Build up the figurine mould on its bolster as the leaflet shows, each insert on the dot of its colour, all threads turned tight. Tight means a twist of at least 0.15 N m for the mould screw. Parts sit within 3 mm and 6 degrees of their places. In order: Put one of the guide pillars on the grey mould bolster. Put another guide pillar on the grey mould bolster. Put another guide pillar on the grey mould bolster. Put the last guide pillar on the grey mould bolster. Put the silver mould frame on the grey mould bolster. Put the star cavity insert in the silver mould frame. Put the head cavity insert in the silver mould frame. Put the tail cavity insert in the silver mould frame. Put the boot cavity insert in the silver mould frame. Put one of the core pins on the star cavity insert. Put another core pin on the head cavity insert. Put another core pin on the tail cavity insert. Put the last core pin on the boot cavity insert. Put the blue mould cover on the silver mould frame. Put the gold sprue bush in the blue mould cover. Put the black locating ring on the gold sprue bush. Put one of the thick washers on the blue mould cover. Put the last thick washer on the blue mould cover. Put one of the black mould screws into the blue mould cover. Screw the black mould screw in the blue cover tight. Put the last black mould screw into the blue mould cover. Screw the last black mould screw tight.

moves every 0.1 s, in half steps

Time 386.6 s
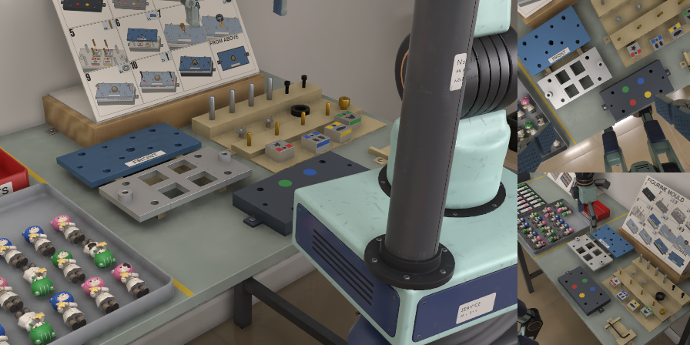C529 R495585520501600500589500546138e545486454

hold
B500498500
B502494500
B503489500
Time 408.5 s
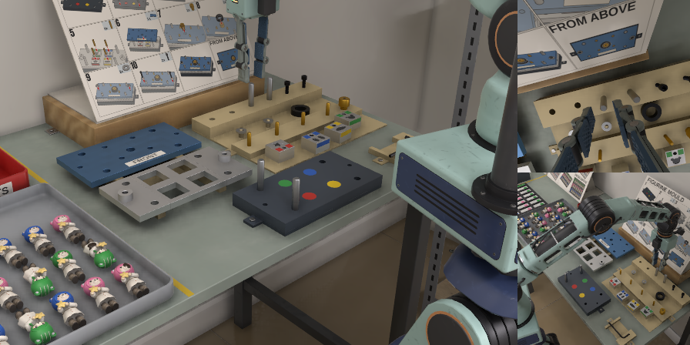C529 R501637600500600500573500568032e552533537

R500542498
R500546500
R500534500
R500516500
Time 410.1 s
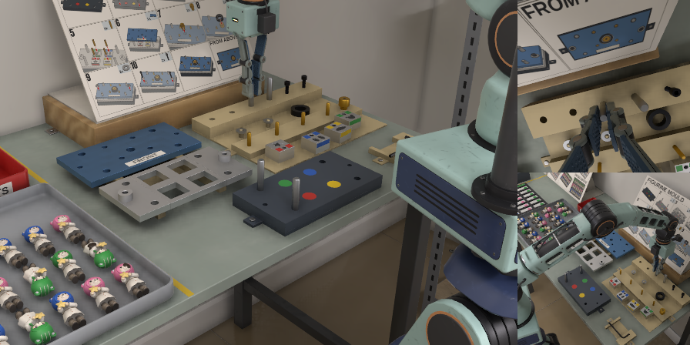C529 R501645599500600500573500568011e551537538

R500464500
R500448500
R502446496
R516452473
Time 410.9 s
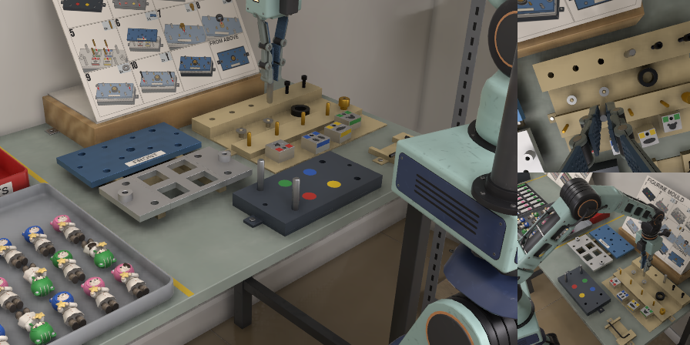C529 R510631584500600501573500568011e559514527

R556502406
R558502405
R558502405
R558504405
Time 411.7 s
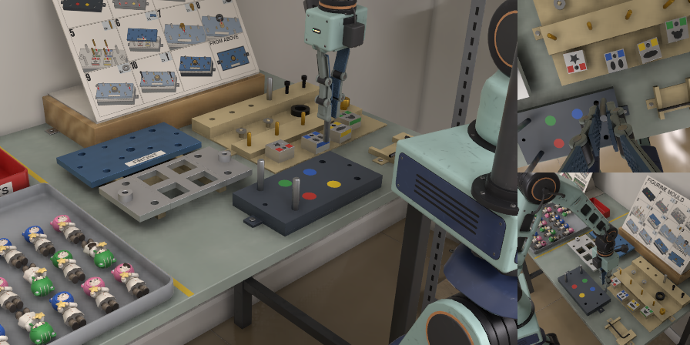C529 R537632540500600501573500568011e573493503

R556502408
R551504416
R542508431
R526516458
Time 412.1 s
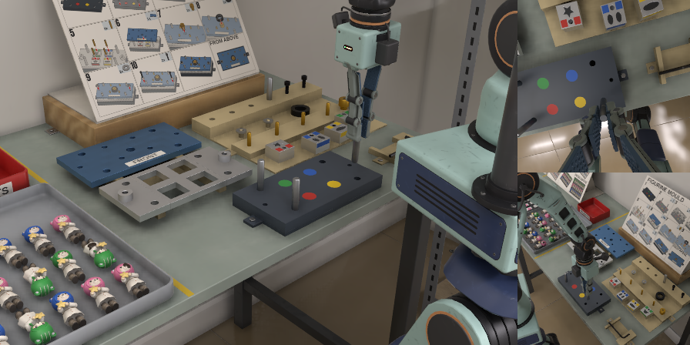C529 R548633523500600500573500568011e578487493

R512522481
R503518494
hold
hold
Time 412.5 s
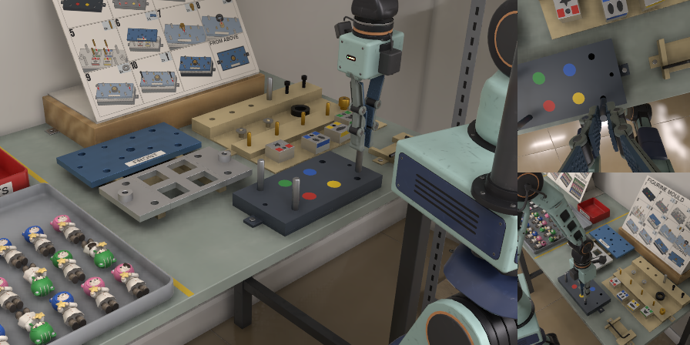C529 R548636522500600500573500568011e577488494

hold
R500508500
R500516498
R500520498
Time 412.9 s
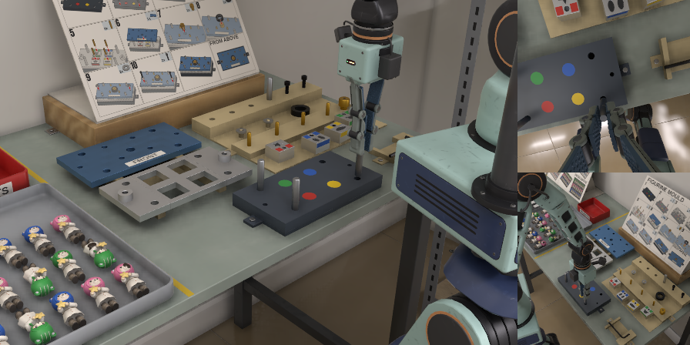C529 R548639522500600500573500568011e576489496

R500520500
R500520500
R500520500
R500518500
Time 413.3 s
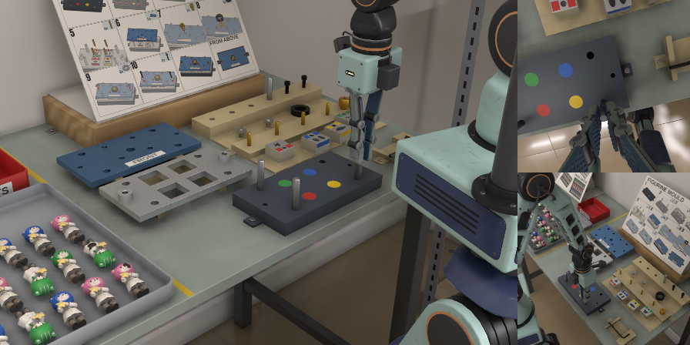C529 R548643522500600500573500568011e572491500

R500512500
R500506500
hold
hold
R500502500500500500517
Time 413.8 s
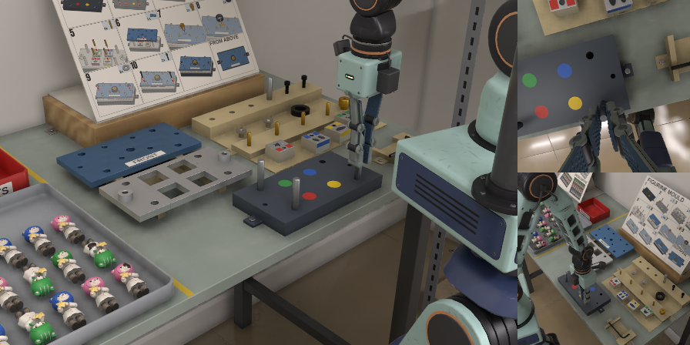C529 R548644522500600500573500568011e571492501

hold
hold
hold
hold
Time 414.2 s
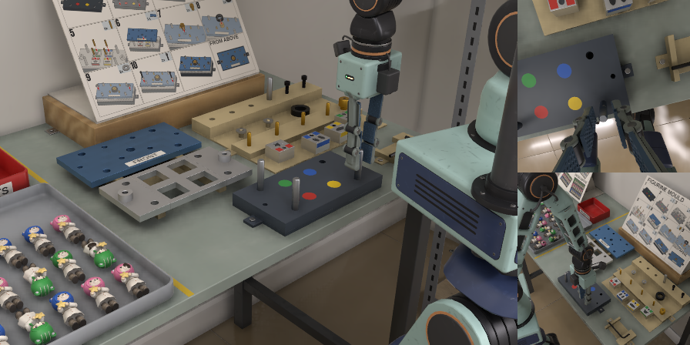C529 R548645522500600500573500568028e571492501

hold
R500488500
R500466500
R495446510500500500504
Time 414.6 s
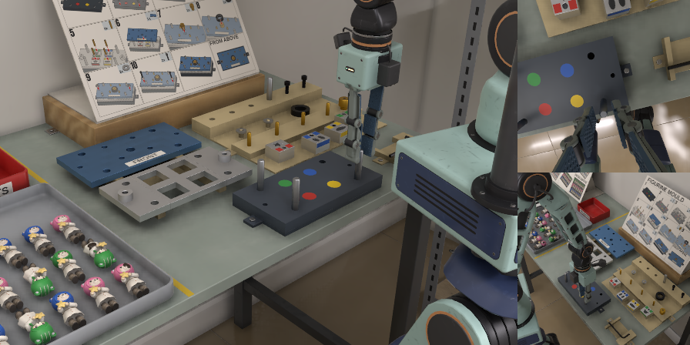C529 R548640522500600500573500568028e574490498

R490436527
R477448552
R467478577
R460498595
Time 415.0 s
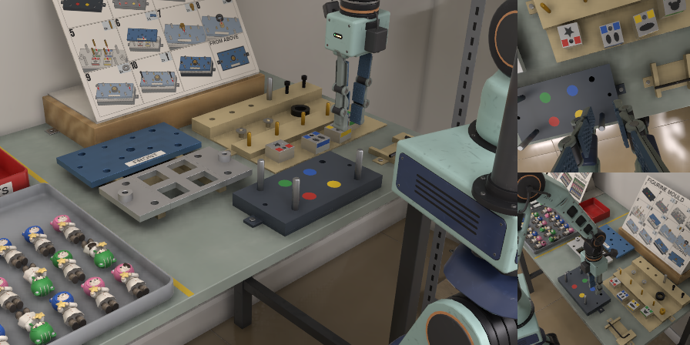C529 R544631532500600500573500568032e577489496

R459502599
R460500597
R460500597e485534561
R460500597
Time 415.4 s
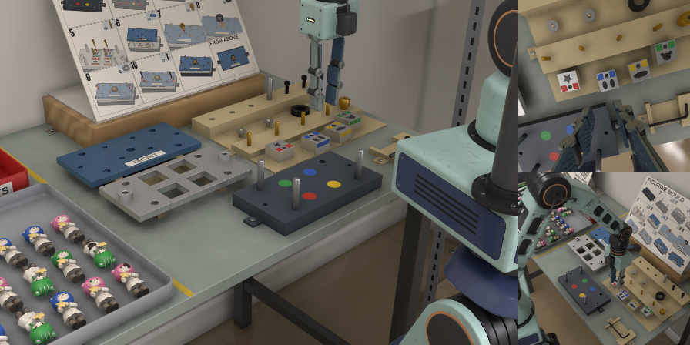C529 R533631557501600499573500568032e573496510

R460500597
R460500595
R458500597
R458502597
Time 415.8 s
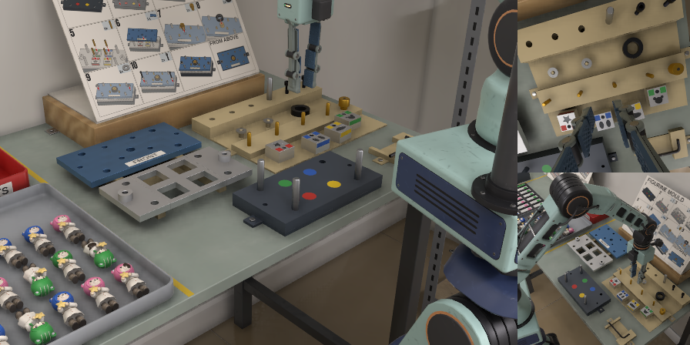C529 R524631578501600499573500568032e568506522

R458502597
R460500597
R460500595
R462502589
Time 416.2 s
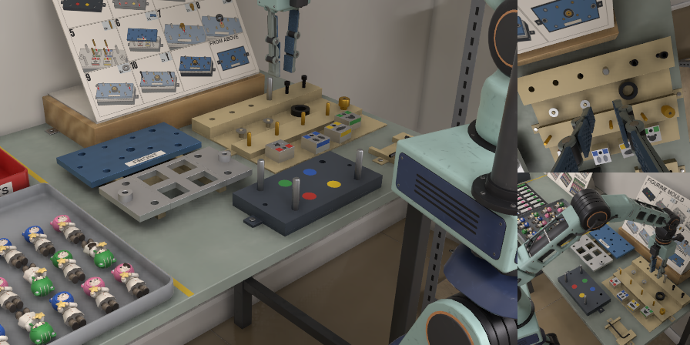C529 R515631598501600499573501568032e562521534

R467506577
R475512556
R487520529
R495518512
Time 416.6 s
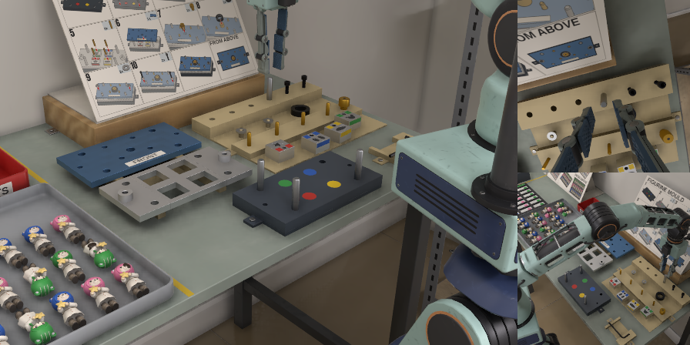C529 R511634608500600499573501568032e557535541

R498508504
hold
hold
hold
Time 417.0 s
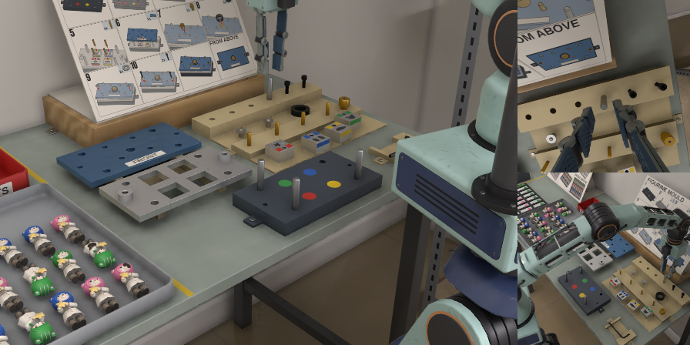C529 R510635609500600500573500568032e557535541

R500512500
R500526500
R500542500
R500546502
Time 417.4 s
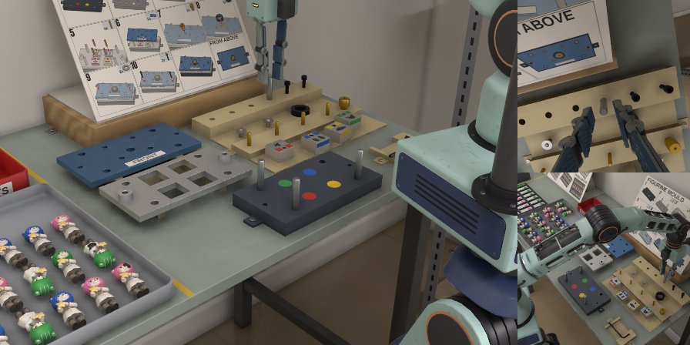C529 R510641609500600499573500568032e557537542

R500534500
R500516500
R500504500
hold
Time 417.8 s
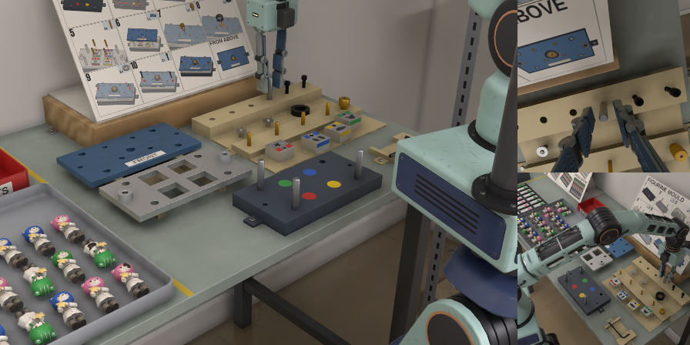C529 R510645609500600500573500568032e556540543

R500500500500502500468
hold
hold
hold
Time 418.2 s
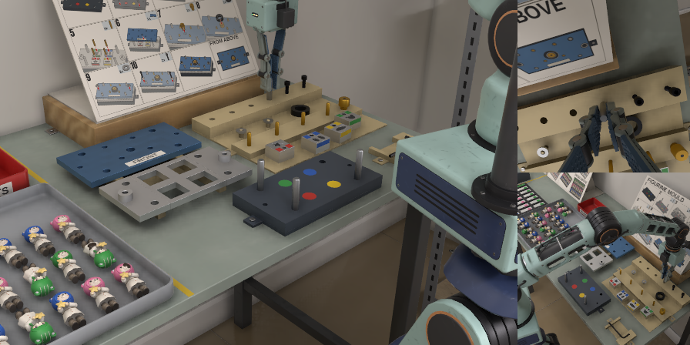C529 R510645609500600500574500567011e556540543

hold
hold
hold
hold
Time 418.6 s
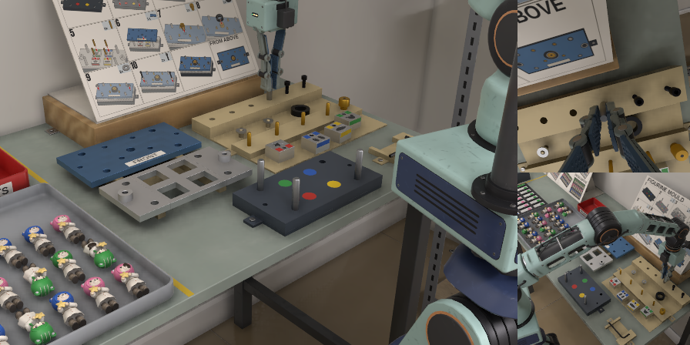C529 R510645609500600500574500567011e556540543

R500482500
R500464500
R500448500
R500446496
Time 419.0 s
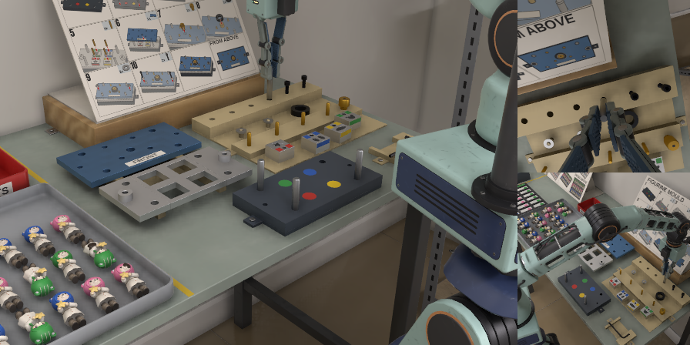C529 R510637609500600500574500567011e557536541

R508452473
R519466443
R527482418
R530494404
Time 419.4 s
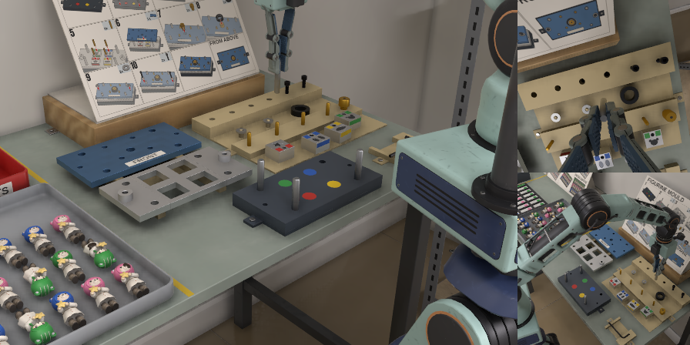C529 R514631598500600500574500567011e561521534

R531502400
R533504398
R533504398
R533502398
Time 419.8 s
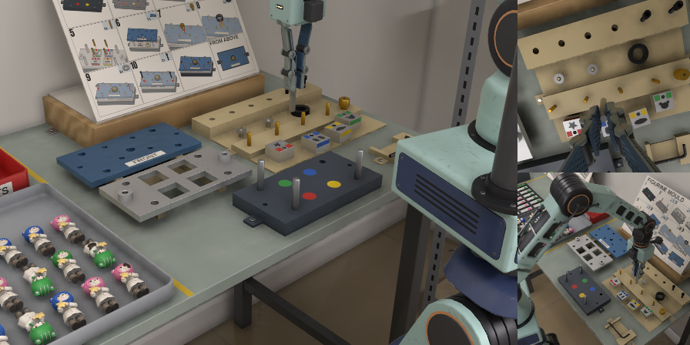C529 R522631573500600501574500567011e565507522

R533502398
R533502400
R531504400
R531504400
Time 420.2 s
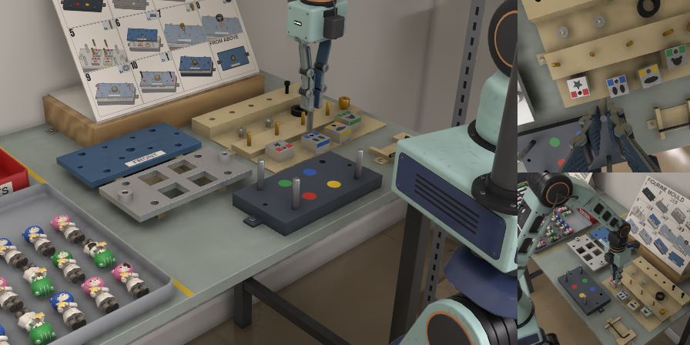C529 R529632551500600501574500567011e569497510

R530504412
R524508428
R514518457
R506522482
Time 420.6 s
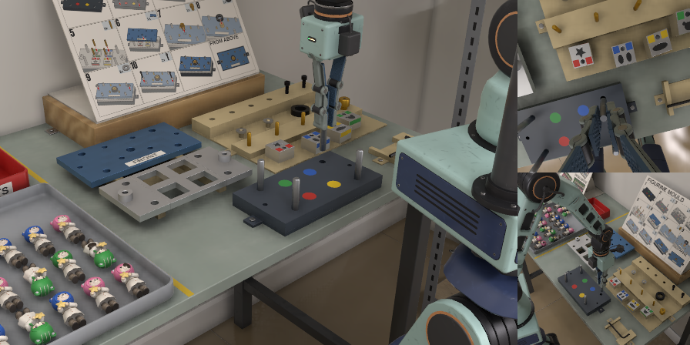C529 R534635538500600500574500567011e571493503

R501516494
R500506498
hold
hold
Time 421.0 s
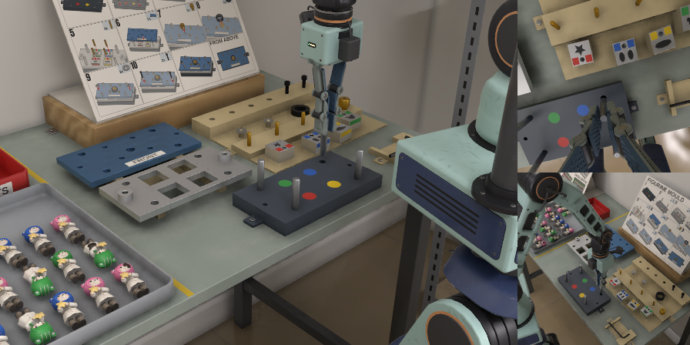C529 R534636537500600500574500567011e570494504

R500506500
R500514500
R500520500
R500522500
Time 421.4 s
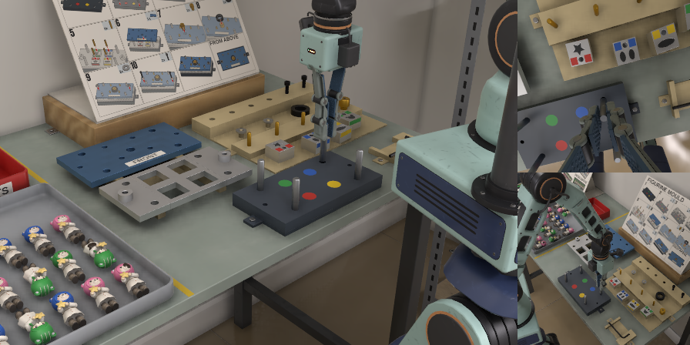C529 R534639537500600500574500567011e569495506

R500520500
R500518500
R500516500
R500512500
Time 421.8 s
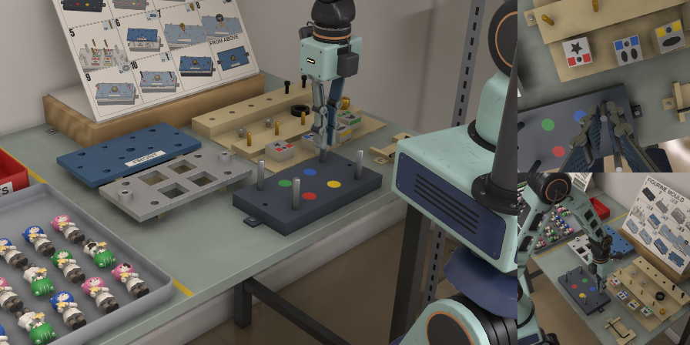C529 R534644537500600500574500567011e566497509

R500508500
hold
hold
R500502500500500500517
hold
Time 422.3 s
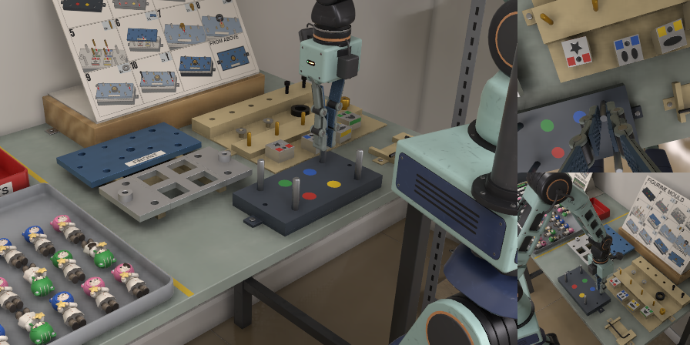C529 R534644537500600500574500567011e566498509

hold
hold
hold
hold
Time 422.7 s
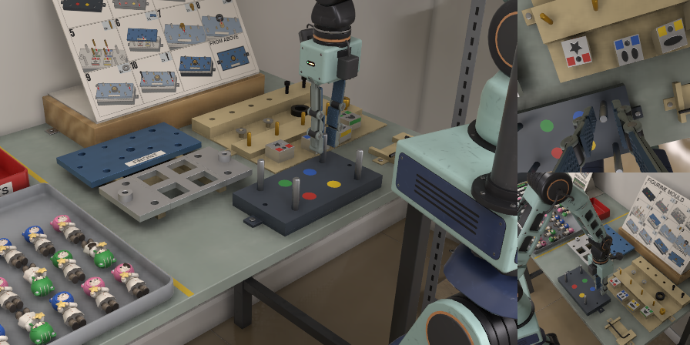C529 R534644537500600500574500567028e566498509

R500486500
R500464500
R490448497500492500540
R471442489500478500540
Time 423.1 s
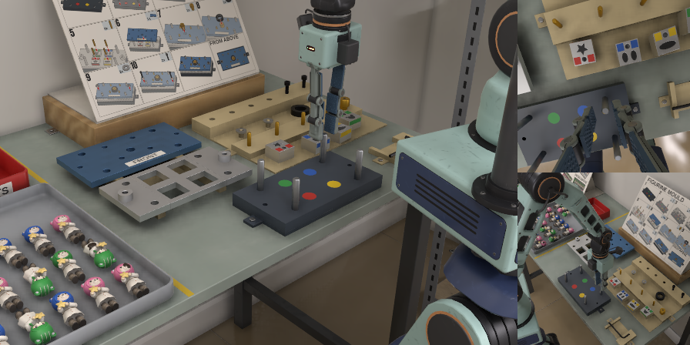C529 R532636537500600500571500571032e569494505

R443456481500460500540
R416486473500442500540
R400510469500432500540
R392516467500428500540
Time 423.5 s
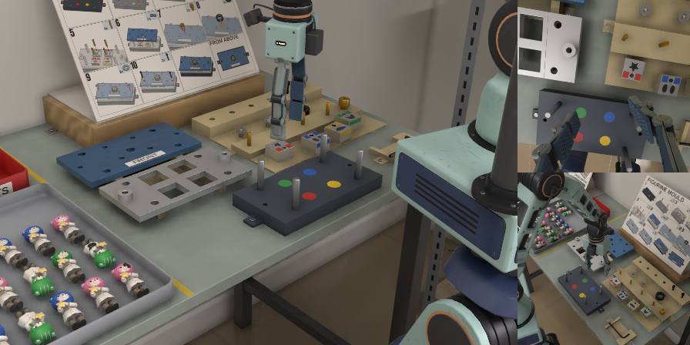C529 R514634531500600500533500594084e565495504

R397514465500428500540
R397512465500428502540e453538530
R396514467500428502500
R396514467500428502500
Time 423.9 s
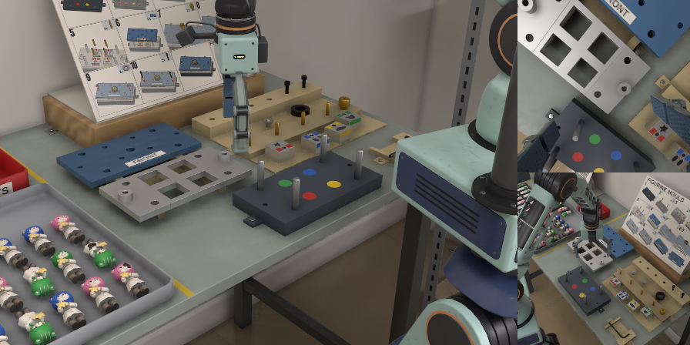C529 R491636524501600500478500598131e554504510

R401516465500430500500
R402518468500432500500
R420532475500444502500
R445550481500462502500
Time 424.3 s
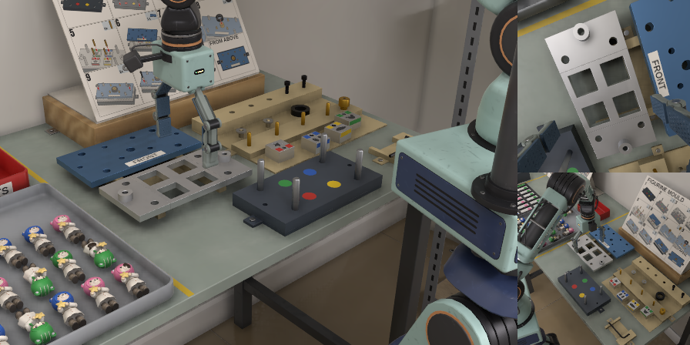C529 R472642517501600500436501577131e541516514

R471554491502480502500
R488542497
R498528500
R502510502500500502500
